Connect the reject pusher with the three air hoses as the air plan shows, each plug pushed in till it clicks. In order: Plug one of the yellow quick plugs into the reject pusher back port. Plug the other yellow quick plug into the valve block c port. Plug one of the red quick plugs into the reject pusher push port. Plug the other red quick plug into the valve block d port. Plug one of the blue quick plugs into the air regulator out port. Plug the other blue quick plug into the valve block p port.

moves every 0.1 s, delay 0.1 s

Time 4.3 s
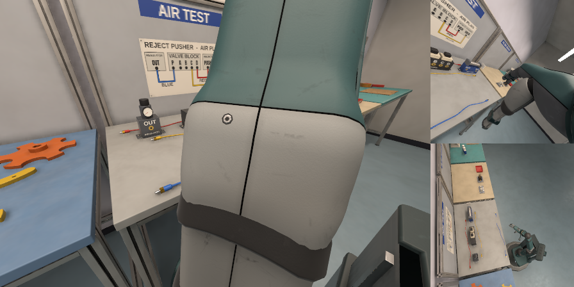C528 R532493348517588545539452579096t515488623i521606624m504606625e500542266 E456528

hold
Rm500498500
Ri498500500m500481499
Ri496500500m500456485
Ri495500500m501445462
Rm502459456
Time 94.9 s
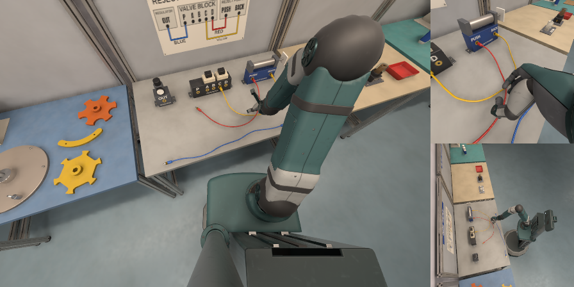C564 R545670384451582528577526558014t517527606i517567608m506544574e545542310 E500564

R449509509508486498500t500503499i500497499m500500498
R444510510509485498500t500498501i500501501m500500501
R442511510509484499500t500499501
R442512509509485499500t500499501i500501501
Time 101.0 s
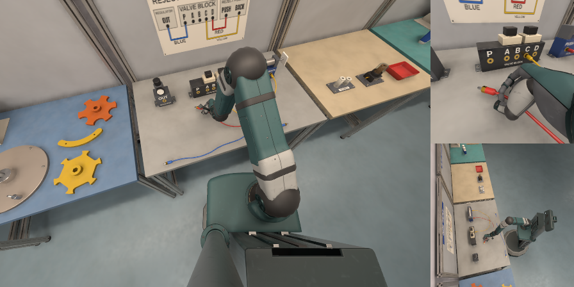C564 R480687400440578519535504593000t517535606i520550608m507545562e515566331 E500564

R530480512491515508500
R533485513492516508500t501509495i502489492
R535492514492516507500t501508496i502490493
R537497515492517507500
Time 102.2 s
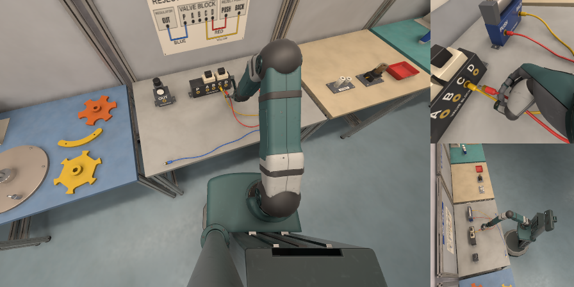C564 R518683421436565541576547544000t517535606i520550608m507545562e534563333 E500564

R506509517498505503500t502514492i503485489
R503505511499503501500i503486490
R502502506t502512494i503488491
Rt501508496i502491493
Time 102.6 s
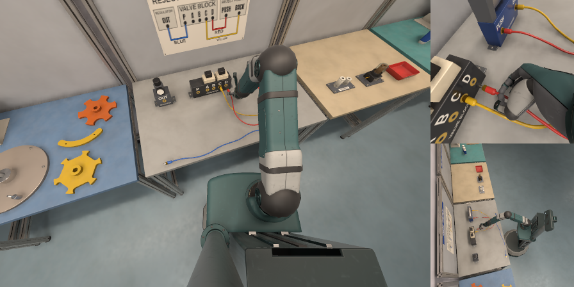C564 R520686427437564543577551537000t517535606i519550608m507545562e535569337 E500564

R501501500500500500500
hold
hold
hold
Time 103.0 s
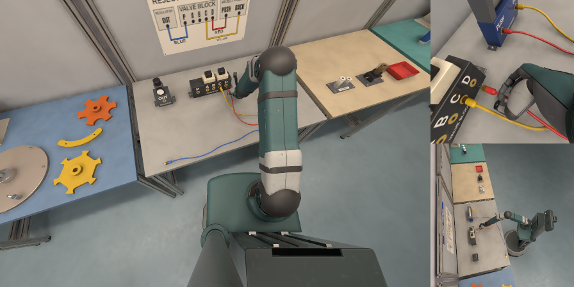C564 R521686428437564543577551537000t517535606i519550608m507545562e535569338 E500564

hold
hold
R499499502501501501500
R499498504502501501500
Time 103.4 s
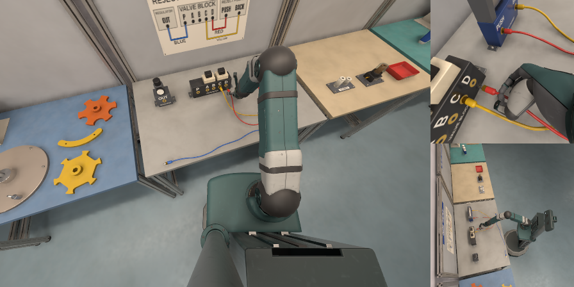C564 R521686428437564543577551537000t517535606i519550608m507545562e535569338 E500564

R499498505502501501500
R499498506502501501500
R498499505
R498499505
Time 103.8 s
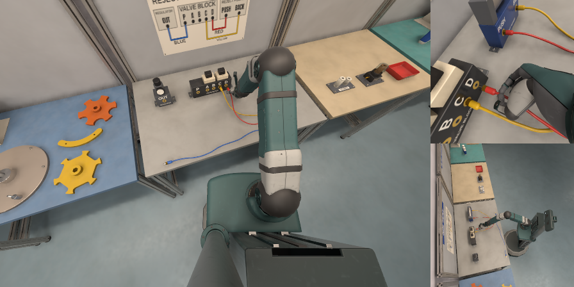C564 R520685430437562546577551537000t517535606i519550608m507545562e535570338 E500564

R499499505
R499500505
R498500505
R498500505
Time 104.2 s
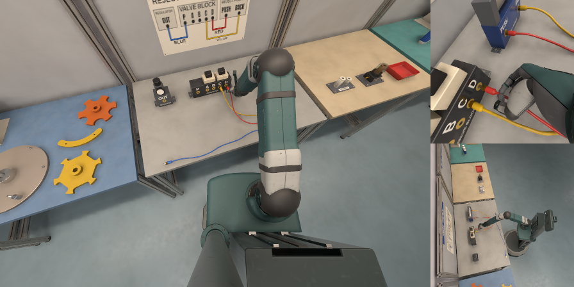C564 R519685432436562546577551538000t517535606i519550608m507545562e535571339 E500564

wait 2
Rt502510495i503489492
Rt502512494i503487491
R499500501t502514492i503485489
R499500503t502516491i504484488
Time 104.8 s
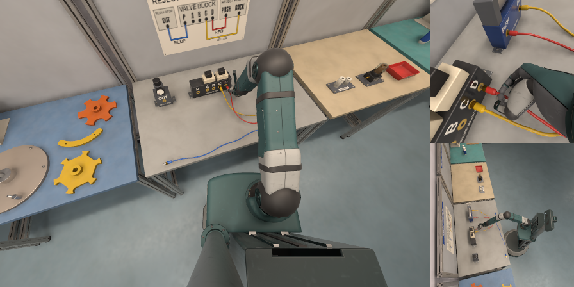C564 R519685433436562546577551538000t517535606i519550608m507545562e534572339 E500564

R498500505500500500500t503518490i504483486
R497500508
R496500510
R496500511
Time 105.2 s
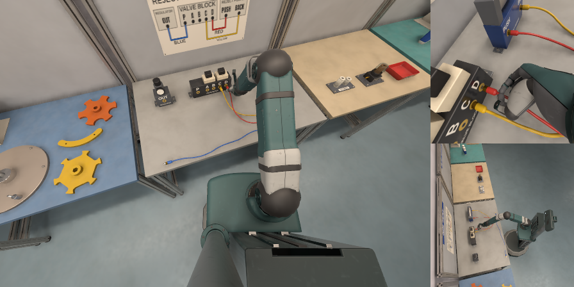C564 R518685434436562546577552538000t517535606i519549608m507545562e534573340 E500564

R497499511
hold
hold
R499498504
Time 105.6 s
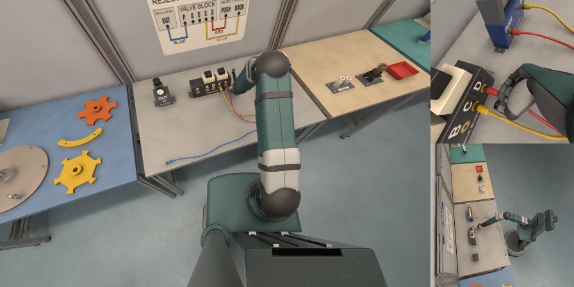C564 R518686436436562546577552537000t517535606i519549608m507545562e534574341 E500564

R500498500
R501500498500500500500
R501499498
R501499499
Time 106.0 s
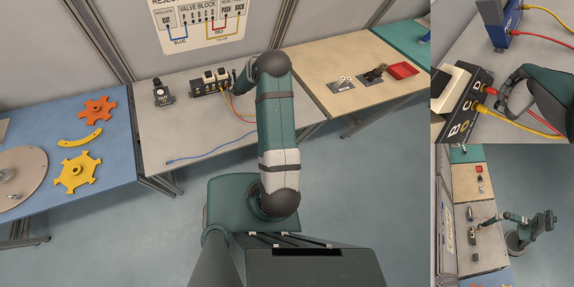C564 R518686434436561546577552538000t517535606i519549608m507545562e534573340 E500564

R501499500
hold
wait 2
R500499501
R498499506
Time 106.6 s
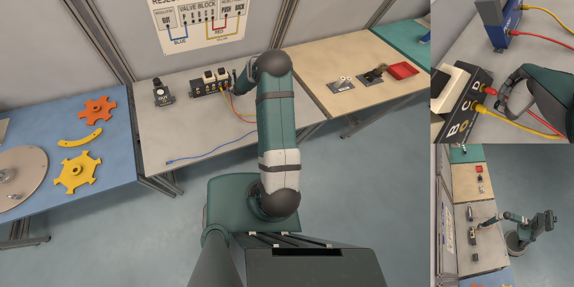C564 R519685434436562546577552538000t517535606i519549608m507545562e534573340 E500564

R496499511
R496499513
R495499513
hold
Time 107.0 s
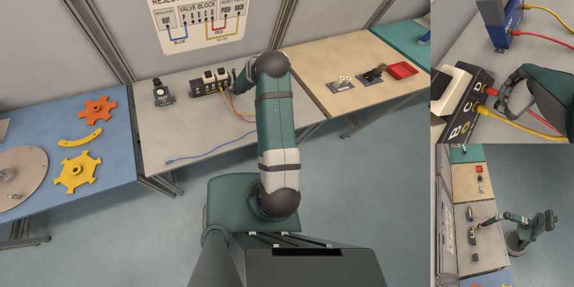C564 R518686436436562546577552537000t517535606i519549608m507545562e534574341 E500564

hold
R499498502
R502498496
R502498495
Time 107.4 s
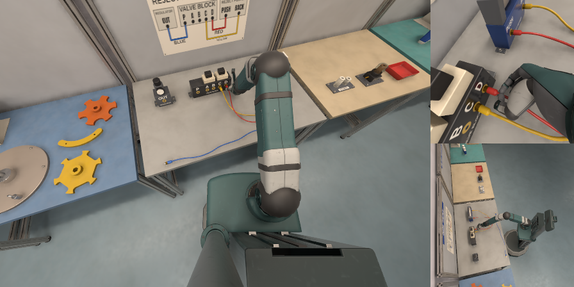C564 R518686436436561546577552538000t517535606i519549608m507545562e534574341 E500564

R502499495
hold
R502499498
hold
hold
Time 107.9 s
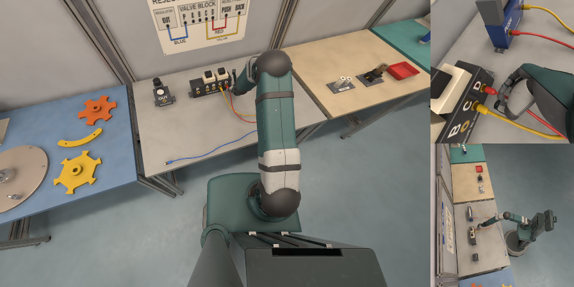C564 R519685434436562546577551538000t517535607i519549608m507545562e534573340 E500564

R500499499
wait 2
R501499499
hold
Rt502514491i503488489m500500502
Rt501506496i500499496m500500504
Rt501499499i499509499m500499510
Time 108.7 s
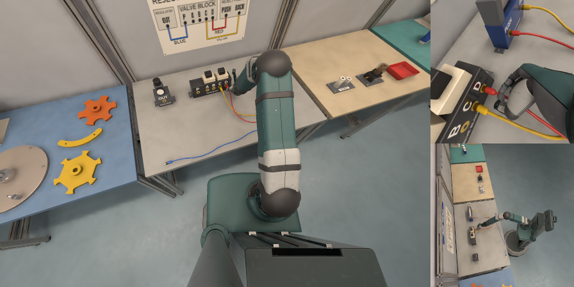C564 R519685435436562546577552538000t517535607i519550608m507545563e534573340 E500564

Rt501497500i499511500m500499506
Ri499510500
Ri499505501m500500502
Ri500501500m500500504
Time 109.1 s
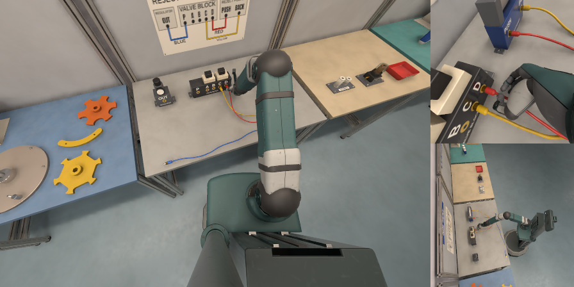C564 R519685435436562546577552538004t518533606i518560608m507544570e534573340 E500564

R500500499t499496500i499503500
R505493496500501500500t499495501
R512483491500502500500t499496500
R511474479500501499500
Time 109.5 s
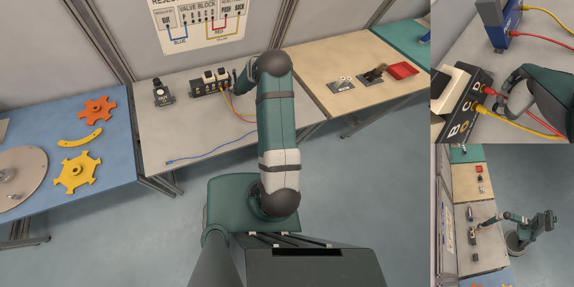C564 R519684434436562546577552537009t517530607i518564608m507544574e535572339 E500564

R505471467501498498500i500501500
R491477458501493496500
R479488454502489495500
R470498453502486494500
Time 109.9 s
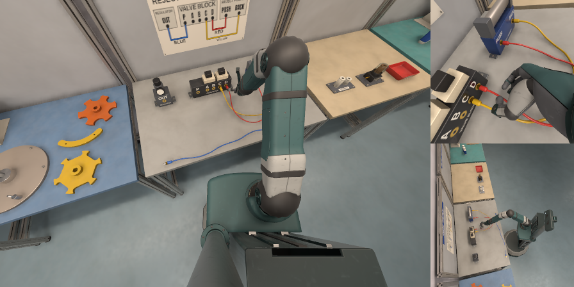C564 R521674422437563546577549540012t517528606i517565608m507544574e536559330 E500564

R466502454502484493500
R465502454503483493500
R464502454503483494500
R464503454503483494500
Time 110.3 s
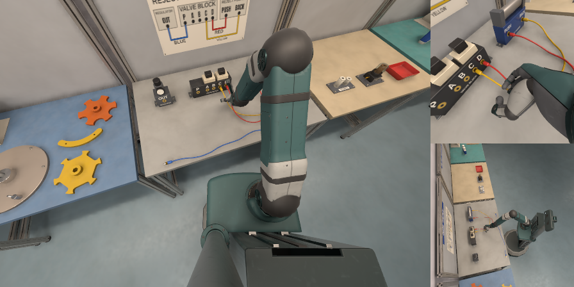C564 R509674403434567534571540558012t517528606i517566608m507544574e531552323 E500564

R464503455503482494500
R464503455503481494500
R465502455504481494500
R466502456504482494500
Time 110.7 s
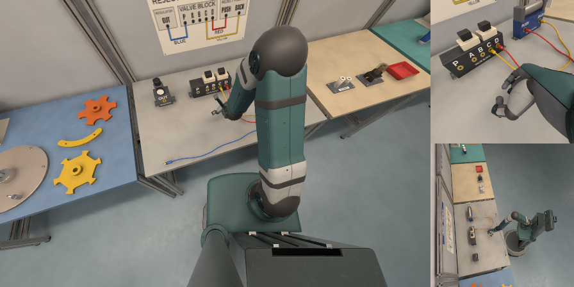C564 R496675384434572521558531576012t517528606i517566608m507544574e525549318 E500564

R466502457504482495500
R466502458504482495500
R467502459504481495500
R468502460504481495500
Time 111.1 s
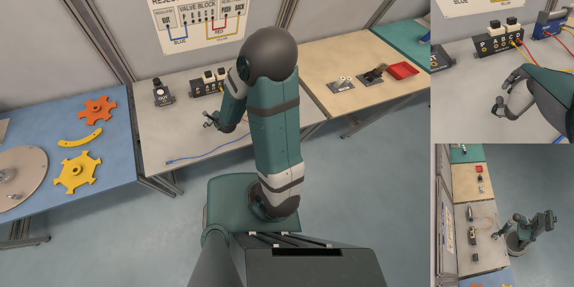C564 R483676367436576509538522590012t517528606i517566608m507544574e518547313 E500564

R468502460504481496500
R469502460505482496500
R470502461505481497500
R470503461505481497500
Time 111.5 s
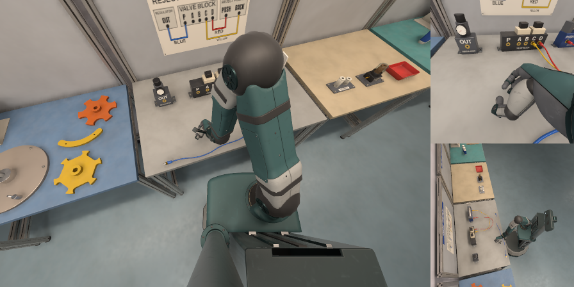C564 R472677350441580498515514598012t517528606i517566608m507544574e511546308 E500564

R471505462505481497500
R472509462505482497500
R473513463505482497500
R477515467504484497500
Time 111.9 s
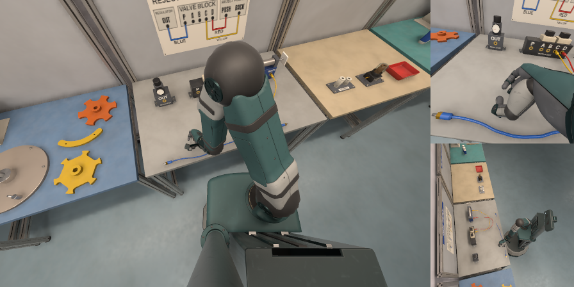C564 R461679335447584489489506599012t517528606i517566608m507544574e503548304 E500564

R482515473504487498500
R487513480503490499500
R491510486502493499500
R495505493
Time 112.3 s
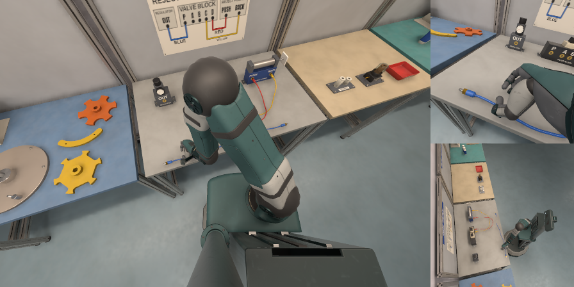C564 R454685324453587485470501595012t517528606i517566608m507544574e494553303 E500564

R498502497
hold
hold
hold
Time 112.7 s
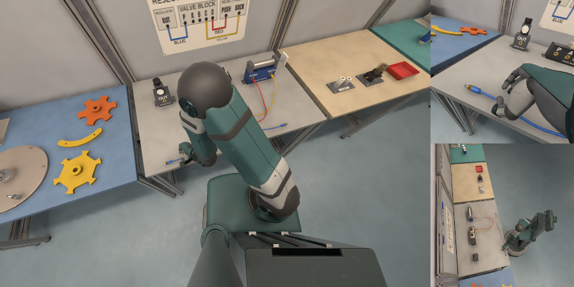C564 R453687322453587484468500595012t517528606i517566608m507544574e492555303 E500564

hold
hold
R499500500
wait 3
R488505496500497500500
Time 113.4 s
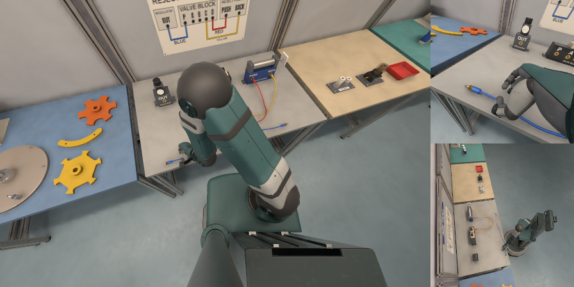C564 R452687322453587484467500595012t517528606i517566608m507544574e492555303 E500564

R476510492500494501500
R473512491500494501500
R480512493500496501500
R488511496
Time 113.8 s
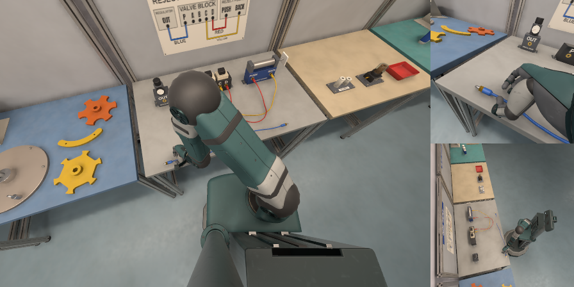C564 R444691320454587481462500592012t517528606i517566608m507544574e488558302 E500564

R494511498500499500500
R498510498500499500500
R499508499
hold
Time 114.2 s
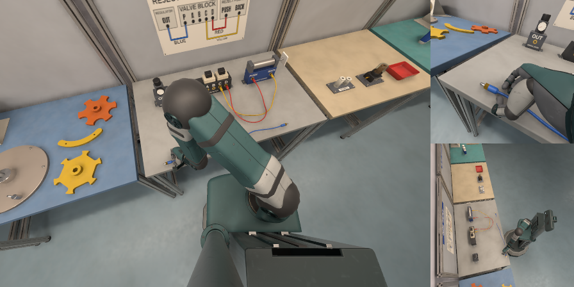C564 R442695319454587480460500592012t517528606i517566608m507544574e483563302 E500564

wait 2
Rt500505500i500495500
hold
Ri500495500
Ri501495500
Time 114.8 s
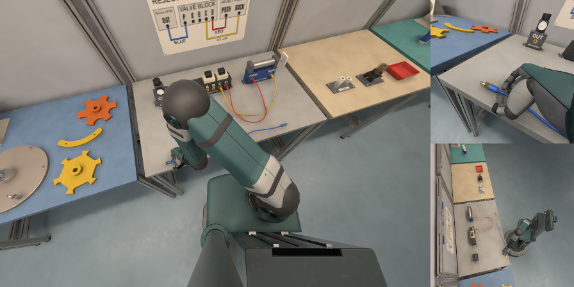C564 R442696319454586480460500592007t517531606i518562608m507544574e482564303 E500564

Ri501495500
Rt500502500i501495500
Rt500503500i500495500
Ri500495500
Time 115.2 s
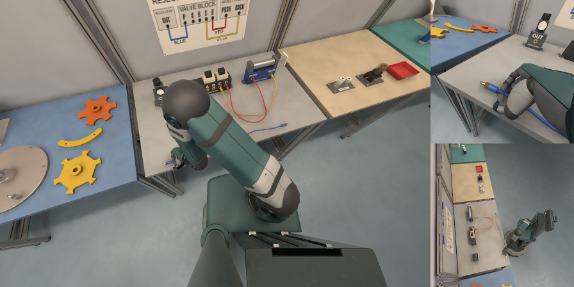C564 R442696319454586480460500592002t518534606i519557608m507544574e482564303 E500564

Rt500503500i501495499
Rt500504500i501495499
Ri501495498
Rt500503499i500496498
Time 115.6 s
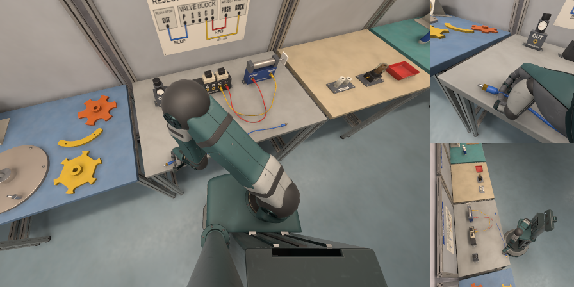C564 R442696319454586480460500592000t518536607i519553609m507544574e482564303 E500564

Rt501510494i502490493m500500497
Rt502516491i503485489
Rt502517490i504483488m500500497
Rt502517490m500500497
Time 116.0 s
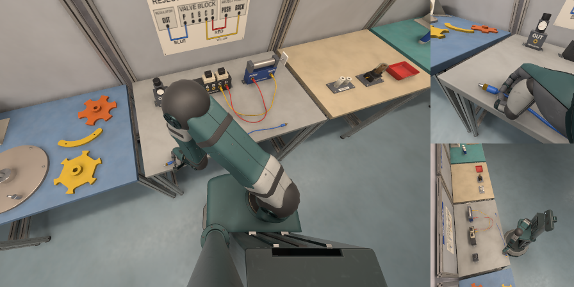C564 R442696319454586480460500592000t518537606i519552608m507544572e482564303 E500564

Rm500500497
Rm500500497
Rm500500497
R500499500m500500497
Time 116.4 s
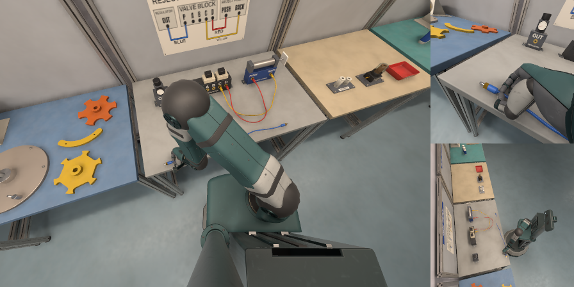C564 R442696319454586480460500592000t518537606i519552608m507544568e482564303 E500564

R501495500m500500497
R501490499t502516491i503485490m500500497
R501485499t501512494i502489493m500500497
R500482502499502501500t501508496i502492495m500501498
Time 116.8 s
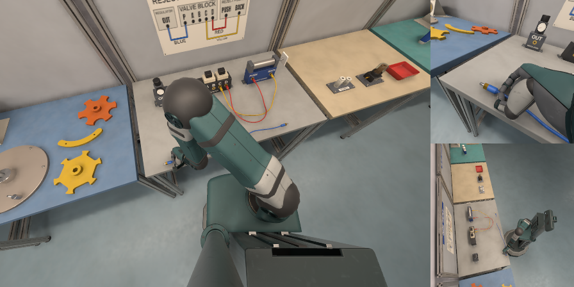C564 R442693318454586480460500592000t518537606i519552608m507544564e484562302 E500564

R499481508496506502500
R498480514492511503500
R496478519490514503500
R496478522489515504500
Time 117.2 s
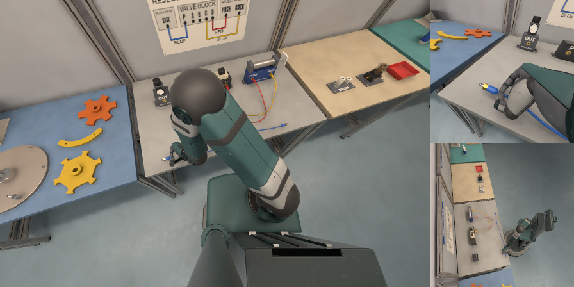C564 R441685322449583479470506595000t518536607i519552609m507545563e489555300 E500564

R496480524489516504500
R496484527489516504500t501510495i502490494
R495488528489516504500t501509495i502491494
R495491530490516504500
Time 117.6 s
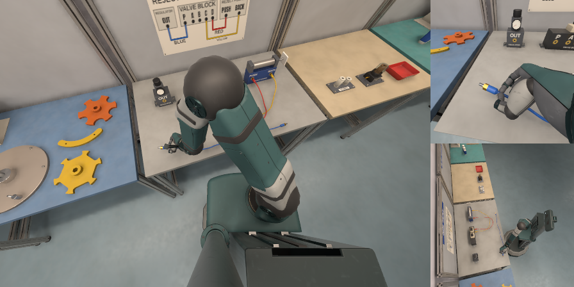C564 R439677332440577478491520598000t518536607i519552609m507545563e496550299 E500564

R495494531490516504500t501510495i502490494
R495496531490516505500t501512494i502489493
R495498532490517505500t501510495i502490494
R495499533490516505500t501511494i502489493
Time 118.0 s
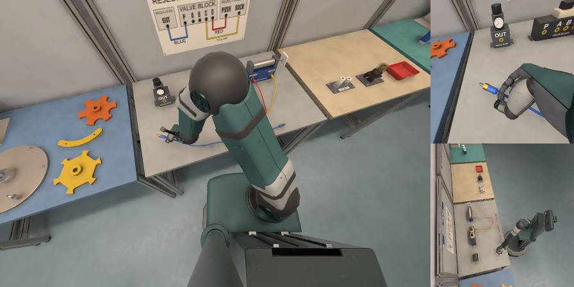C564 R436675344430570483511534593000t518536607i519552609m507545563e498550302 E500564

R495500534491516505500
R494502534491516505500
R494502534490517505500t501513492i502487491
R494504533490517505500t502515491i503486490
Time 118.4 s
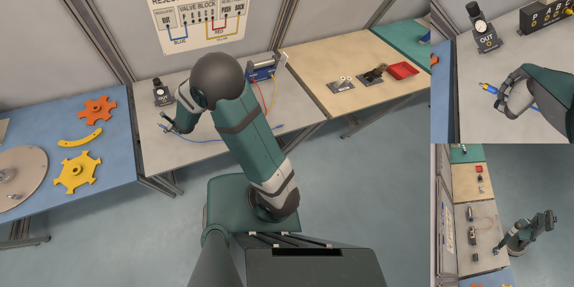C564 R432675358423563491529548583000t518536607i520552609m507545563e498553306 E500564

R495505533491517505500t502516490i503485488
R495507534491516505500t502518489i503483487
R494508534491516505500
R494510533491517505500
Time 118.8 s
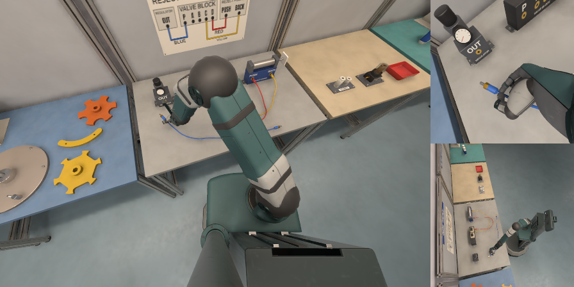C564 R429677371417556502543560567000t518537606i519552608m507545563e496558312 E500564

R494511533491517505500
R494512533491517505500
R493512533491517505500
R494511530492515504500
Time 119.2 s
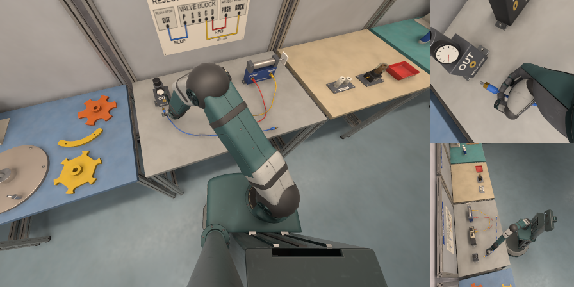C564 R426682385416552515552571547000t518537606i520552608m507545563e493566318 E500564

R496509524494512504500
R498506517496509503500
R499504511497506502500
R499502506t502514492i503487491
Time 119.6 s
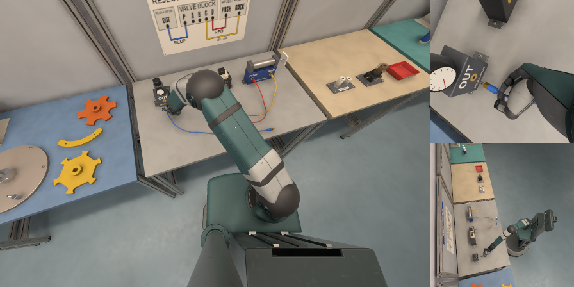C564 R424685394416550524555577533000t518537606i520552608m507545563e491574322 E500564

R500500503500501501500t501510495i501490494m500501499
Rt501508496i502491495
hold
Rt501509495
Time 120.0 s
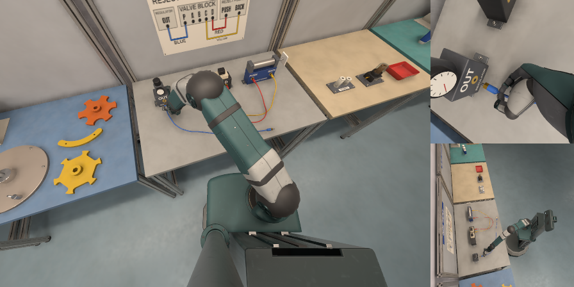C564 R424685395417549526555578531000t517536607i519552609m507546562e491575323 E500564

R500500500i502491494m500499501
hold
hold
R499500505499500499500
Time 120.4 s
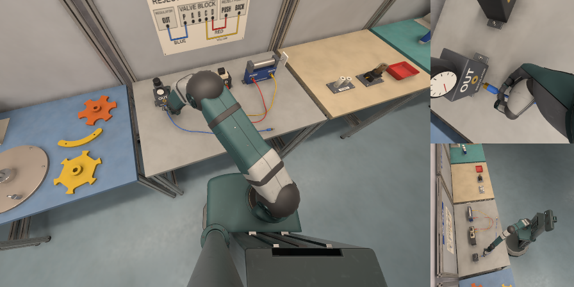C564 R424685395417549526555578531000t517536607i519552609m507545562e491575323 E500564

R498500509499500498500
R498500509
R499501506
R499500505
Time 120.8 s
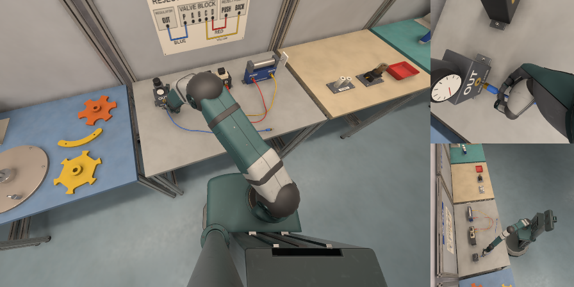C564 R423686398417550525556577530000t518536607i519552609m507545563e491577324 E500564

R499500505
R498499506
R499500505
hold
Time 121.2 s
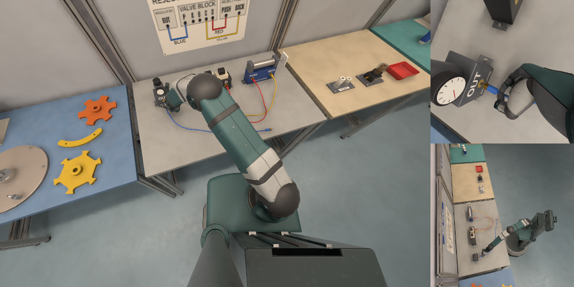C564 R422686400418551525556577530000t518536607i519552609m507545563e491578325 E500564

R500499502t501510495
Rt501512493i502489492
Rt502513492i503487491
R499500502t502516490i503485489
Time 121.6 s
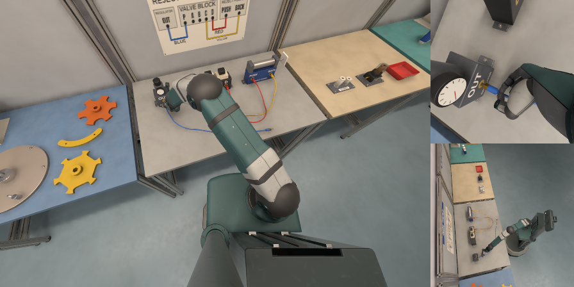C564 R422686401418551525556577530000t517536607i519552608m507545563e491578325 E500564

R498500504t502517489i503484488
R498500505t503518489i504483488
R497499507
R497500508500499499500
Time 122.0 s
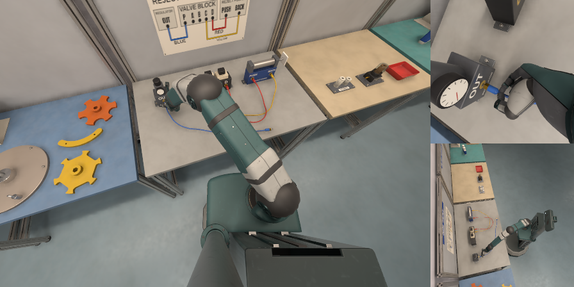C564 R422686402418551525557577530000t517537606i519552608m507545563e490579326 E500564

R497499509
R496499510
R496498510i504484488
hold
